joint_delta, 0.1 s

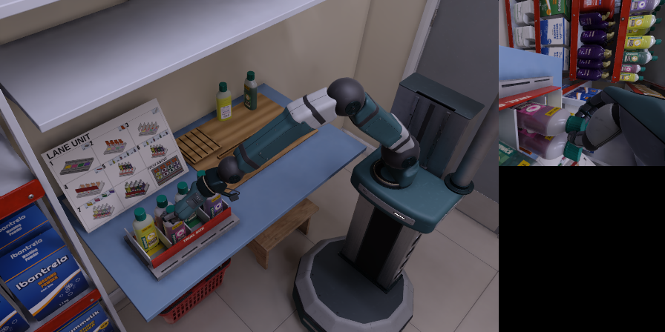R joints 27 37 91 -4 -61, 685 -348 1039, 21 -70 -68, 96 30 -1, 25, tips 16 25 124, 22 66 126, 5 66 125. Torso joints 647. Base. Camera 1033 350 2022, -47 -50 -72, -73 68 1

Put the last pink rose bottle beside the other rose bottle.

R500501500499500486t500504499i499496499m500498499 B500500500
